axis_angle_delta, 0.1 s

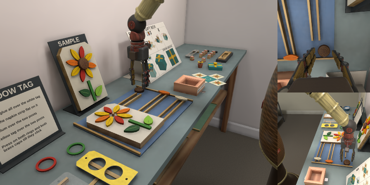R 732 105 53, -1 0 -100, 99 13 -1, 60. Camera 68 814 465, 62 -66 -43, -74 -68 -3

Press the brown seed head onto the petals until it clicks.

position: 0.1 0.0 -1.7; rotation: 0.82 -0.58 0.00 0.4; gripper: 4.0
